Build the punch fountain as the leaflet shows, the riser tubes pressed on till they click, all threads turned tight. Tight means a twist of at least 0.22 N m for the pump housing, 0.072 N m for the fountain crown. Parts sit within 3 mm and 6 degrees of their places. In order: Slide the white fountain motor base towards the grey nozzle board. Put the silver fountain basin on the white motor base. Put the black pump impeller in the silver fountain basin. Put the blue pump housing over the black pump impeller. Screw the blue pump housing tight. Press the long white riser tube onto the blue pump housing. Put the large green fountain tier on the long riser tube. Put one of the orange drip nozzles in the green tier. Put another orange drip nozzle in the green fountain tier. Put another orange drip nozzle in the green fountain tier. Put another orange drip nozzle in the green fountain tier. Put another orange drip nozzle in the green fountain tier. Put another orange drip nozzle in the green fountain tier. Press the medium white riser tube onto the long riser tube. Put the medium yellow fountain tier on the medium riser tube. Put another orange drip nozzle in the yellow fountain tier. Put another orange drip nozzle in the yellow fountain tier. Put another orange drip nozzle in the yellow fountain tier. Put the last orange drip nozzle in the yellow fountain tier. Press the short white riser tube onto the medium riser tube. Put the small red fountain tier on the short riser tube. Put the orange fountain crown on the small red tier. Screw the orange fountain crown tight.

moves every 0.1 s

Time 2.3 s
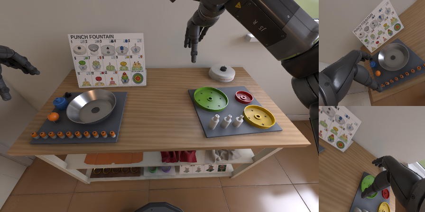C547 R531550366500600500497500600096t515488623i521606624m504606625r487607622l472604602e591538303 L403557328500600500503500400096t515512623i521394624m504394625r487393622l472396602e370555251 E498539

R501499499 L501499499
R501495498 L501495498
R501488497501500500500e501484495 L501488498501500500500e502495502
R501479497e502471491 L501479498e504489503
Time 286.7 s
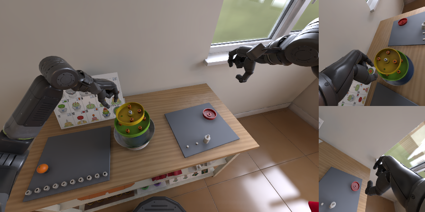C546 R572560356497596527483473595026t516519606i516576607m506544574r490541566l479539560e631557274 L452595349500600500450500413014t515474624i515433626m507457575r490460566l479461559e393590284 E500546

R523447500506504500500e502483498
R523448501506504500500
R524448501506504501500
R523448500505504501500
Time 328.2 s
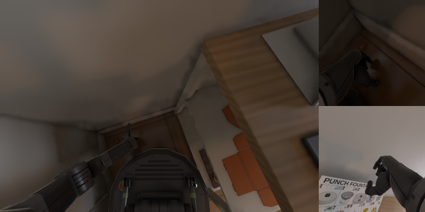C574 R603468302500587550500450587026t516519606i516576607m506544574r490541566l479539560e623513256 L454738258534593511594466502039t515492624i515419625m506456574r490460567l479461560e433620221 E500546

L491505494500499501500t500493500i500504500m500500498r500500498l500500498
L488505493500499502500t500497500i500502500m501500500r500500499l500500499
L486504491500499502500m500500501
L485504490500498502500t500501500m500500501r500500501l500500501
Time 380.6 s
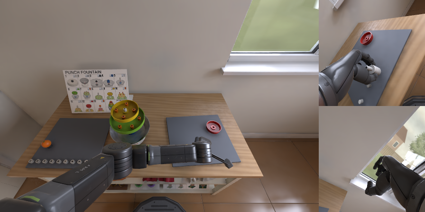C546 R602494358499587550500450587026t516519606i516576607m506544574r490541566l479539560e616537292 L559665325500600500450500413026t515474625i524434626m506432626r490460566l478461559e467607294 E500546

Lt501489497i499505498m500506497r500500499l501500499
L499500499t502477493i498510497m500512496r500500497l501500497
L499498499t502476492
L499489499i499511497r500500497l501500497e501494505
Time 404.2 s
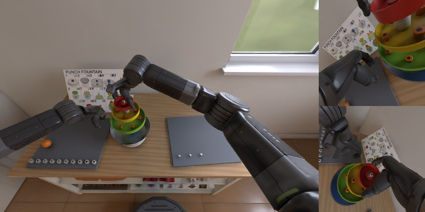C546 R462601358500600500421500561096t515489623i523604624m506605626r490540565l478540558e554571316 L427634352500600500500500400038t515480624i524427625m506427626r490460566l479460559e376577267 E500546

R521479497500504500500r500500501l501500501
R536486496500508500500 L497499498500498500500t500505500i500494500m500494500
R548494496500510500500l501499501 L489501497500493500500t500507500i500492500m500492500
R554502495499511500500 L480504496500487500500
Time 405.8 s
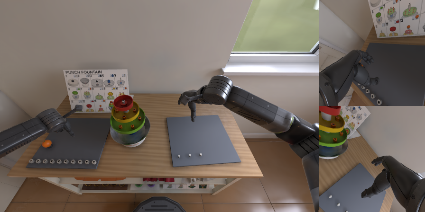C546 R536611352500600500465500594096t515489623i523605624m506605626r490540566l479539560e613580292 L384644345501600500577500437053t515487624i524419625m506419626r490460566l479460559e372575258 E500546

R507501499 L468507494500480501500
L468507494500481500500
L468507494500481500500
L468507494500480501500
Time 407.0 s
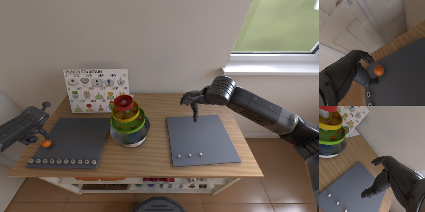C546 R538611352500600500465500594096t515489623i523605624m506605626r490540566l479539560e614579291 L346653338501600500599499511053t515487624i524419625m506419626r490460566l479460559e377580265 E500546

R502499499500501500500 L497499498
hold
hold
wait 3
R501499499 L502498500
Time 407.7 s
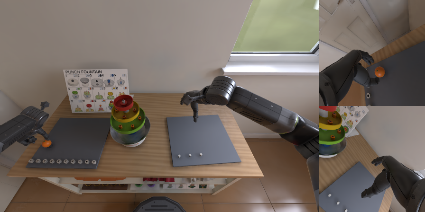C546 R538611352500600500466500594096t515489623i523605624m506605626r490540566l479539560e614579291 L345653338500600500599500513053t515487624i524419625m506419626r490460566l479460559e377581266 E500546

hold
hold
hold
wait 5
L501507500
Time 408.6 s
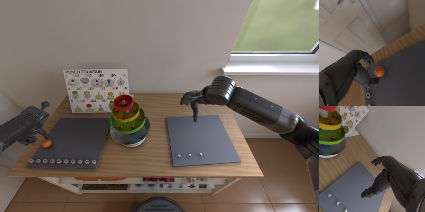C546 R538611352500600500466500594096t515489623i523605624m506605626r490540566l479539560e614579291 L345653338500600500599500513053t515487624i524419625m506419626r490460566l479460559e377581266 E500546

L501516501
L502521500
L502520500501500500500t500496500i500503500m500503500
L501515499t500491500i500508500m500509500
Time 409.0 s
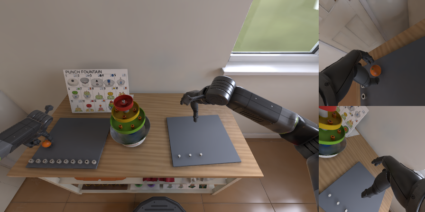C546 R538611352500600500466500594096t515489623i523605624m506605626r490540566l479539560e614579291 L345661339500600500599500513052t515486624i524420625m506419626r490460566l479460559e380585268 E500546

L501509499t500487500i500512500m500512500
L501504499t500492500i500509500m500508500
Lt500497499i500501499m500501499r500500499
L502501500t501492498i499502499m500503498r500500497l500500498
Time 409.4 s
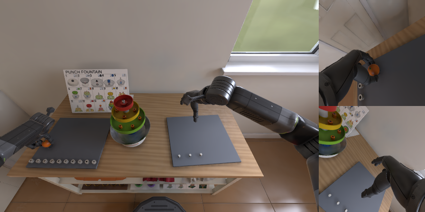C546 R538611352500600500466500594096t515489623i523605624m506605626r490540566l479539560e614579291 L345664339500600501599500514036t515479625i524428626m506427626r490460566l479460559e380586269 E500546

Lt501487497i499505499m500505498
Lr500500497l500500497
L501500499t501487498i500507499m500507499r500500497
Lr500500497l501499498
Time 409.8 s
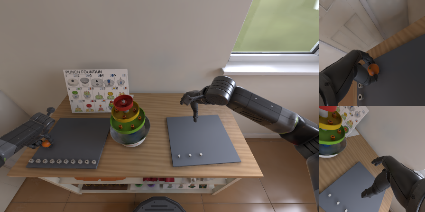C546 R538611352500600500466500594096t515489623i523605624m506605626r490540566l479539560e614579291 L345664339500600501599500513035t515477624i524427625m506427625r490460562l479460556e381586269 E500546

Lm500507498r500500497l501499498
Lr500500497l500499498
L501497499
L501487499t501487497r500499497l500500498
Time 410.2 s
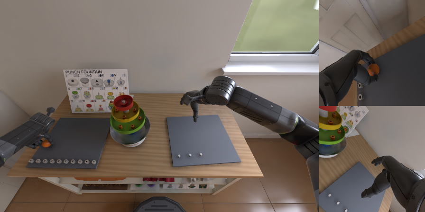C546 R538611352500600500466500594096t515489623i523605624m506605626r490540566l479539560e614579291 L345664339500600501599500513035t515478624i524428625m506428625r490460559l479459554e380586269 E500546

L505475500500501500500
L515466502500503500500l500499498
L527464504500507500500
L538465506500510500500r499499499
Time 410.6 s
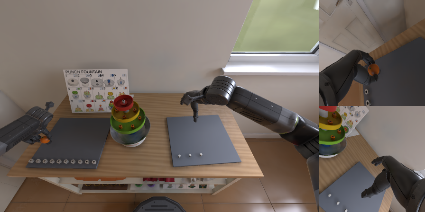C546 R538611352500600500466500594096t515489623i523605624m506605626r490540566l479539560e614579291 L351652340500600501600500508035t515477624i524428625m506428625r490459557l478458552e377581265 E500546

L545467507500511500500
L548467508500512500500e497490502
L548467507499512500500r500498499e498490504
L548467507499512499500
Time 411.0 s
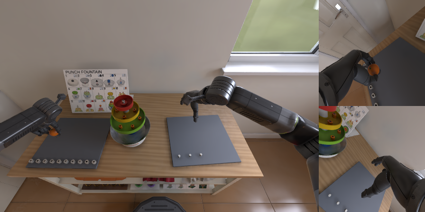C546 R538611352500600500466500594096t515489623i523605624m506605626r490540566l479539560e614579291 L370639343499600501600501492035t515477624i524428625m506428625r490458556l478458551e375577265 E500546

L548468507500512499500
L548467508500512500500
L548467508500512500500
L548467508499512500500
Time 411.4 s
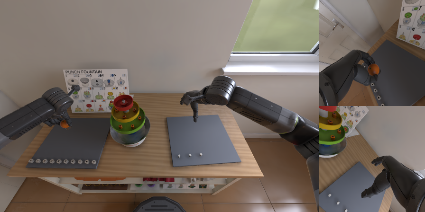C546 R538611352500600500466500594096t515489623i523605624m506605626r490540566l479539560e614579291 L390626347500600501597501474035t515477624i524428625m506428625r490457556l478458551e377577270 E500546

L547468507499512500500
L548468507500513499500
L548468507500513499500e514496524
L548467507500512500500e516494527
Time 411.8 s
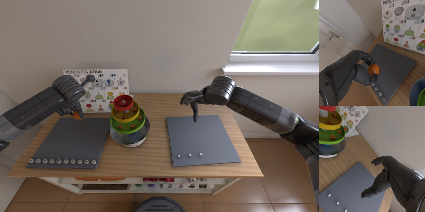C546 R538611352500600500466500594096t515489623i523605624m506605626r490540566l479539560e614579291 L409613350500600500590500457035t515477624i524428625m506428625r490457556l478458551e382577279 E500546

L547467507500512500500e516486529
L547468507500512500500e515477529
L548467508500512500500e515469529
L548467507500512500500e517465528
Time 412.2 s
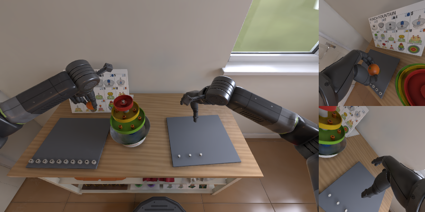C546 R538611352500600500466500594096t515489623i523605624m506605626r490540566l479539560e614579291 L429600353499600500581501442035t515477624i524428625m506428625r490457556l478458551e389568291 E500546

L548469507500513499500e521463527
L550473507500513499500e523462525
L550479507500513500500e526464523
L546486507500512500500e525468519
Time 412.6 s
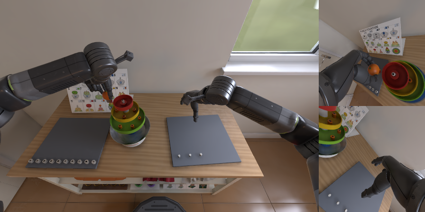C546 R538611352500600500466500594096t515489623i523605624m506605626r490540566l479539560e614579291 L450589357499600500569501428035t515477624i524428625m506428625r490457556l478458551e398552302 E500546

L538494506500510499500e522475513
Re500500500 L524503503500506499500e514483508
L512506501500503500500e506489503
L503506499e502497501
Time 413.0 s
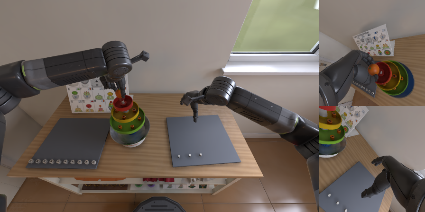C546 R538612352500600500466500594096t515489623i523605624m506605626r490540566l479539560e613579291 L461589359499600500562500421035t515477624i524428625m506428625r490457556l478458551e405544306 E500546

L500502499
Lt502487497i498507498
hold
hold
